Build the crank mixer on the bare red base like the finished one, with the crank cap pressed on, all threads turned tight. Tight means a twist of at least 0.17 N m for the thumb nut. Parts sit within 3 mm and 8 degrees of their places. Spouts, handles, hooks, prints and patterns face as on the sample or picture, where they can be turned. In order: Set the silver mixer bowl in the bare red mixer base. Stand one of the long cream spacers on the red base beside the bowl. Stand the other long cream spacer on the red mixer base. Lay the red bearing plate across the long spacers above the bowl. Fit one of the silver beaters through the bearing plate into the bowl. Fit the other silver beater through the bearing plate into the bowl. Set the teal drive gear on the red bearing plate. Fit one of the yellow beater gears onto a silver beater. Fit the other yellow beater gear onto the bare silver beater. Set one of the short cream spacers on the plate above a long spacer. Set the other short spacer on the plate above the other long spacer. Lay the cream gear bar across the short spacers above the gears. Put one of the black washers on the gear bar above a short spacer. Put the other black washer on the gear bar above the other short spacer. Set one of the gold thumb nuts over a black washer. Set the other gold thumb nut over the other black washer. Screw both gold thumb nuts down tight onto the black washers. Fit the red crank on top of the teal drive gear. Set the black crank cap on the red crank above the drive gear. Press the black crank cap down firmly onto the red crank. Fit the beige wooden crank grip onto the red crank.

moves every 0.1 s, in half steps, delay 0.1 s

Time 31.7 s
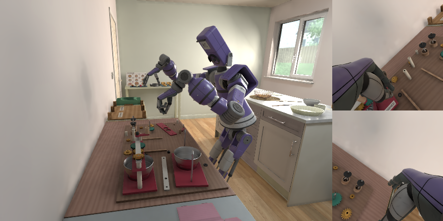C515 R472547611500600500402500481096t515488623i521606624m504606625r487607622e527543667 L499567489497600502600503492000t515456624i523448625m506449625r490460564e582562465

Lr500500497
L491506505t500499500i499500500m500500499r500500498
R500500500 L471518515t500506500i500494500m500493500r500500501
L447532527498500499500t500514501i501486501m500485501r500500504
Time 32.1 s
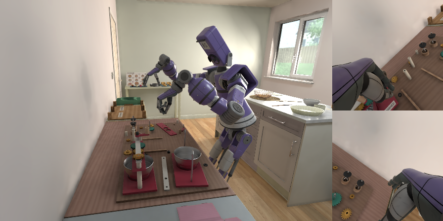C515 R472547611500600500402500481096t515488623i521606624m504606625r487607622e527543667 L497567489497600502600503492000t515458624i523447625m507448625r490460561e580562466

L429544536t500517500i500485500m500484500r500500505
L421550539499500497500m500489500
L418552540
L417550542498500499500
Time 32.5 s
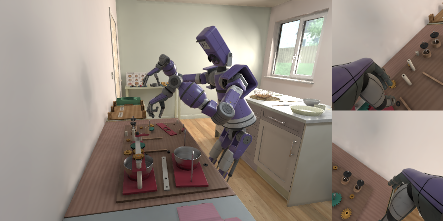C515 R472547611500600500402500481096t515488623i521606624m504606625r487607622e527543667 L483576496499600502600501492027t515474624i523432625m507432625r490460566e568566475

L414552543
L421552539497500501500
L431558535498500499500
L449558526
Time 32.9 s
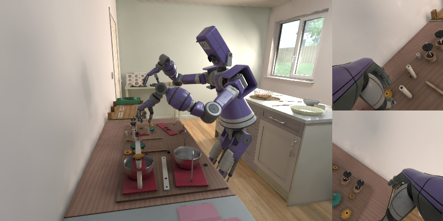C515 R472547611500600500402500481096t515488623i521606624m504606625r487607622e527543667 L466587504500600500600500491029t515475624i523432625m507431625r490460566e557567486

L471552515
L487538505
hold
L500504500
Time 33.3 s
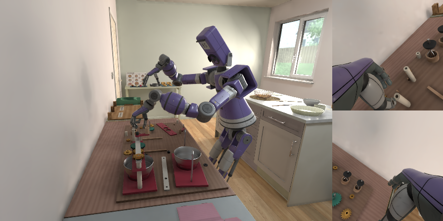C515 R472547611500600500402500481096t515488623i521606624m504606625r487607622e527543667 L461596507500600500600500491029t515475624i523432625m507431625r490460566e555569490

hold
hold
L500520500
L503538499499498502500
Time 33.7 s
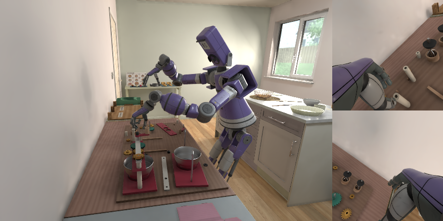C515 R472547611500600500402500481096t515488623i521606624m504606625r487607622e527543667 L461597507500600500600500491029t515475624i523432625m507431625r490460566e555569490

L503546499
L500534500
L500530500
L500526500
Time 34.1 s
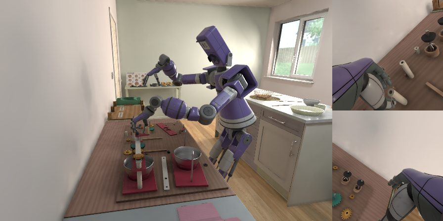C515 R472547611500600500402500481096t515488623i521606624m504606625r487607622e527543667 L461605507499600500600501492029t515475624i523432625m507431625r490460566e557573491

L500518500
hold
hold
Lt500498500i500502500m500502500
Lt500496500i500504500m500505500
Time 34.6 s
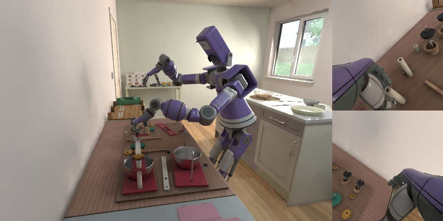C515 R472547611500600500402500481096t515488623i521606624m504606625r487607622e527543667 L461608507499600500600501492029t515475624i523432625m507431625r490460566e557574491

Lt500496500i500504500
Lt500496500i500504500m500505500
Lt500497500i500504500m500505500
Lt500497500i500505500m500505500
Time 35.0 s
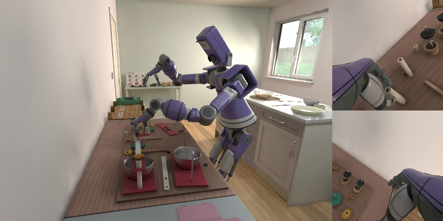C515 R472547611500600500402500481096t515488623i521606624m504606625r487607622e527543667 L461608507499600500600501492018t516470624i523437625m507438625r490460566e557574491

Lt499497500i500505500m500505500
Lt499497500i500505500m500505500
Lt499500500i500501500m500501500
Lt501493498i500502499m499502498r500500499
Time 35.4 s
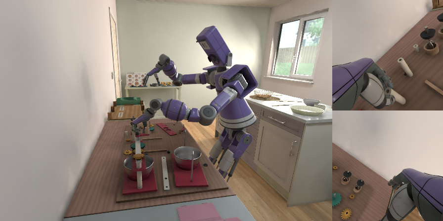C515 R472547611500600500402500481096t515488623i521606624m504606625r487607622e527543667 L461608507499600500600501492014t515470625i524441626m507442626r490460566e557573491

Lt502486496i499505498m499505497r500500497
Lt502482494i499508497m499507496
Lt501485495m500507497r500500497
Li498509497m500508497r500500497
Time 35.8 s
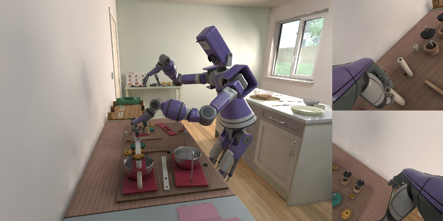C515 R472547611500600500402500481096t515488623i521606624m504606625r487607622e527543667 L461608507499600500600501492009t516466623i524442625m506442625r490460563e557573491

Lr500500497
Lr500500497
Lr500499497
L500496500
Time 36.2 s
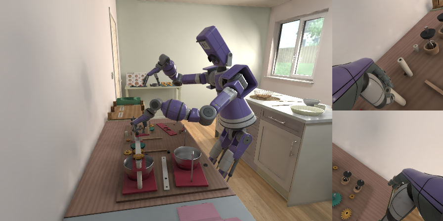C515 R472547611500600500402500481096t515488623i521606624m504606625r487607622e527543667 L461608507499600500600501492009t516466624i524442625m506442625r490460560e557574491

L500478500r500499498
L503456499
L520436492
L540432482r500499499
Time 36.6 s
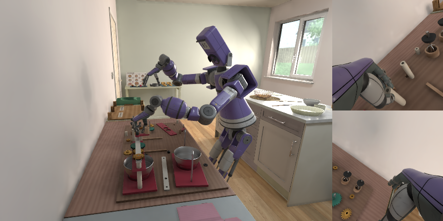C515 R472547611500600500402500481096t515488623i521606624m504606625r487607622e527543667 L462600507499600500600501492009t516466624i524442625m506442625r490459557e557571489

L562432470
L578438463
L587444458502502501500t500486495r500499499e563488435
L587446458
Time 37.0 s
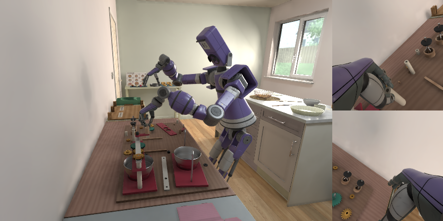C515 R472547611500600500402500481096t515488623i521606624m504606625r487607622e527543667 L477587500498600500600502492009t516466624i524442625m506442625r490458556e567570478

L587446458
L587448458500500500500
L587446458
L590446457502500501500
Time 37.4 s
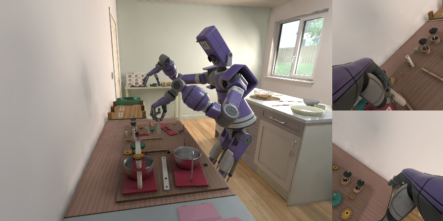C515 R472547611500600500402500481096t515488623i521606624m504606625r487607622e527543667 L495576491497600500600503492009t516466624i524442625m506442625r490457556e581565467

L590444457
L589444459
L590444457
L587450458502500501500
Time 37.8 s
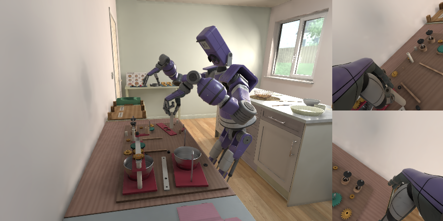C515 R472547611500600500402500481096t515488623i521606624m504606625r487607622e527543667 L513565483496600500600504492009t516466624i524442625m506442625r490457556e598557459

L579466461e590462480
L566488470e567498495
L541518480e539528508
L516536490
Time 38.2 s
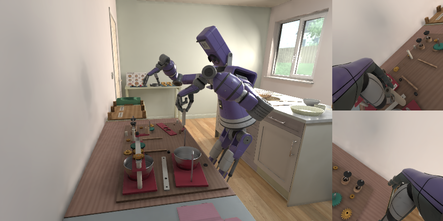C515 R472547611500600500402500481096t515488623i521606624m504606625r487607622e527543667 L526561477495600501600505492009t516466624i524442625m506442625r490457556e611553456

L502530496
hold
hold
hold
L500504500t499486496
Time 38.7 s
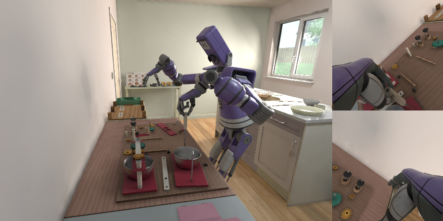C515 R472547611500600500402500481096t515488623i521606624m504606625r487607622e527543667 L527565477495600501600505492009t516466624i524442625m506442625r490457556e613559458

L500508500499502502500
L502510501
L502510501
hold
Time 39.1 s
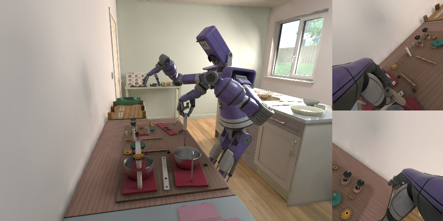C515 R472547611500600500402500481096t515488623i521606624m504606625r487607622e527543667 L527567477494600501599506491010t515467624i523442625m506442625r490457556e614560459

hold
hold
L500496500
L500490500
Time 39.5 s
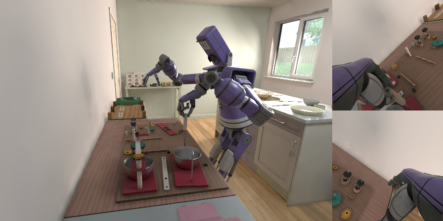C515 R472547611500600500402500481096t515488623i521606624m504606625r487607622e527543667 L527567477495600501599505491010t515467624i523442625m506442625r490457556e614560459

L500490500
hold
L500498500
hold
hold
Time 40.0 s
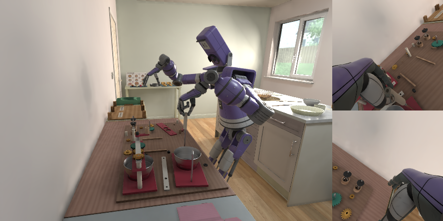C515 R472547611500600500402500481096t515488623i521606624m504606625r487607622e527543667 L527565477495600501599505491010t515467624i523442625m506442625r490457556e613559458

L498502499501498498500
hold
L498504499500500496500
L498504499
L498508499
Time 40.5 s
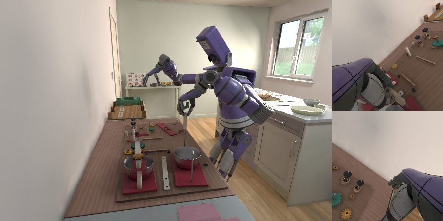C515 R472547611500600500402500481096t515488623i521606624m504606625r487607622e527543667 L526566477497600501600503492010t515467624i523442625m506442625r490457556e613558458

L500512500
hold
hold
hold
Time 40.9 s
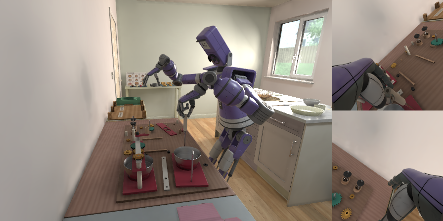C515 R472547611500600500402500481096t515488623i521606624m504606625r487607622e527543667 L526567476497600501600503492010t515467624i523442625m506442625r490457556e613559458

L499510502498498499500
L499520502
L501522503
L502514501
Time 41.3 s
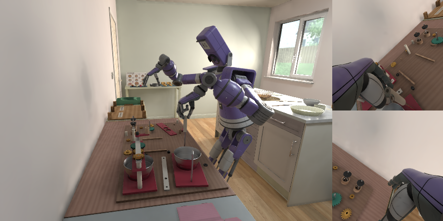C515 R472547611500600500402500481096t515488623i521606624m504606625r487607622e527543667 L526570477497600500600503492010t515467624i523442625m506442625r490457556e614560458

L500508500
hold
hold
hold
L500516500
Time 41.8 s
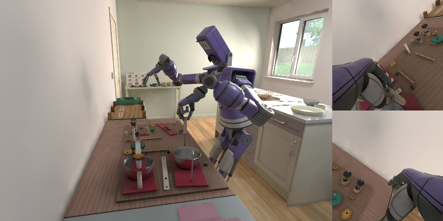C515 R472547611500600500402500481096t515488623i521606624m504606625r487607622e527543667 L526572477497600500600503492010t515467624i523442625m506442625r490457556e614561459

L500534500t501485495
L500544500
L500544500
L500546500
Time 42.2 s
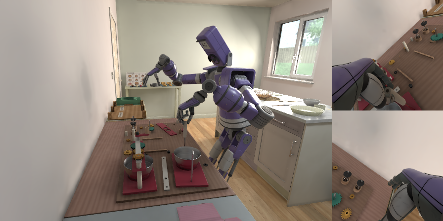C515 R472547611500600500402500481096t515488623i521606624m504606625r487607622e527543667 L526579477497600500600503492010t515467624i523442625m506442625r490457556e616566461

L500546500
L500544500
L500544500
L500546500
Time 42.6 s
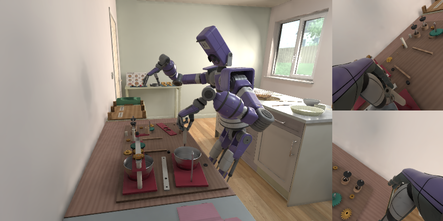C515 R472547611500600500402500481096t515488623i521606624m504606625r487607622e527543667 L526589477497600500600503492010t515467624i523442625m506442625r490457556e619571464

L500546500
L500544500
L502544501
L500542500
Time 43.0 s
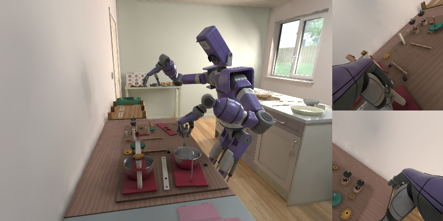C515 R472547611500600500402500481096t515488623i521606624m504606625r487607622e527543667 L526597477497600500600503492010t515467624i523442625m506442625r490457556e620574466

L500538500
L500528500
L500520500
hold
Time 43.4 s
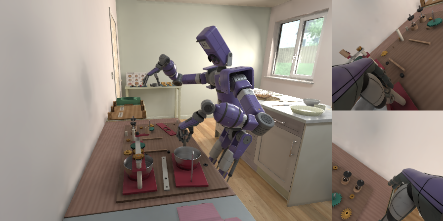C515 R472547611500600500402500481096t515488623i521606624m504606625r487607622e527543667 L526604477497600500600503492010t515467624i523442625m506442625r490457556e622577468

hold
hold
Lt500492498i499504498m500504498
Lt500499500i500501500m500501500
Lt500501500i500499500m500499500
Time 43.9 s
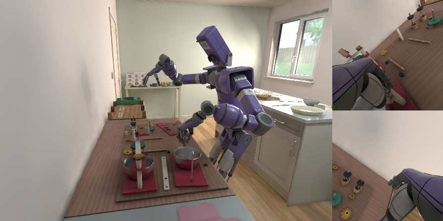C515 R472547611500600500402500481096t515488623i521606624m504606625r487607622e527543667 L526605477497600500600503492010t515467624i523442625m506442625r490457556e622578469

Lt500501500i500498500m500498500
Lt500502500i500498500m500498500
Lt500502500i500497500m500497500
Lt500507500i500491500m500491500r500501504
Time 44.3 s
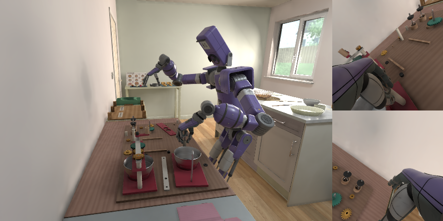C515 R472547611500600500402500481096t515488623i521606624m504606625r487607622e527543667 L526604477497600500600503492016t515470624i524439625m506439625r490457556e622578469

Lt500506500i500492500r500501505
Lt500503500i500495500r500501505
Lt500501500r500501505
Lr500501505
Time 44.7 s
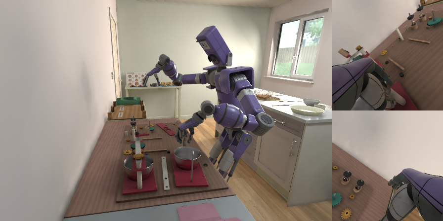C515 R472547611500600500402500481096t515488623i521606624m504606625r487607622e527543667 L526604477497600500600503492029t515475624i524432625m506431625r490459562e622578469

Lr500501504
hold
hold
L500478500
L500454500
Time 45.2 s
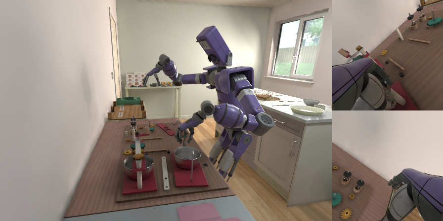C515 R472547611500600500402500481096t515488623i521606624m504606625r487607622e527543667 L526604477498600500600502492029t515475624i524432625m506431625r490460566e622577468

L500436500
L500434500
L500432500
L499430502e477470480
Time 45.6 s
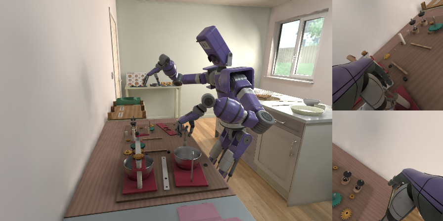C515 R472547611500600500402500481096t515488623i521606624m504606625r487607622e527543667 L526592477497600500600503493029t515475624i524432625m506431625r490460566e619571464

L491428505e469464478
L478434514500498500500
L449462531500494500500
L423496547501492498500e411490499
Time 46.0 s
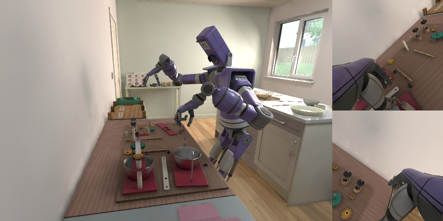C515 R472547611500600500402500481096t515488623i521606624m504606625r487607622e527543667 L523578479497600500600503493029t515475624i524432625m506431625r490460566e611563460

L408516555501492498500
L402518559500492500500
L404516560499492502500
L405516562499492502500
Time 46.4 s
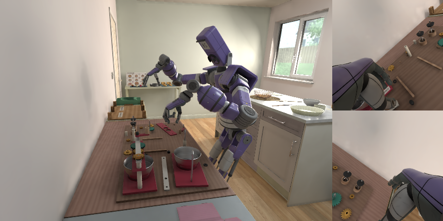C515 R472547611500600500402500481096t515488623i521606624m504606625r487607622e527543667 L507580488499600500600501499029t515475624i524432625m506431625r490460566e594567463

L406516561500492500500
L404516560500490500500
L404516560500490500500
L406516559499492502500
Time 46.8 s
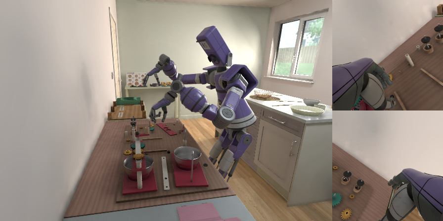C515 R472547611500600500402500481096t515488623i521606624m504606625r487607622e527543667 L485583502500600500600500506029t515475624i524432625m506431625r490460566e568571478

L406518559501492503500
L406518559501492503500
L404518560500490500500
L405520558500490500500
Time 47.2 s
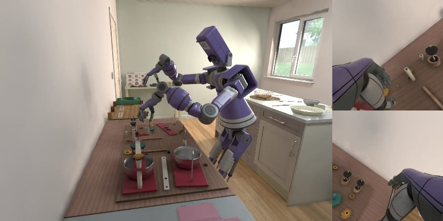C515 R472547611500600500402500481096t515488623i521606624m504606625r487607622e527543667 L466586513500600500599500512029t515475624i524432625m506431625r490460566e552568493

L413526555500492500500
L423532549499494502500
L447540534501496503500
L474544516501498503500
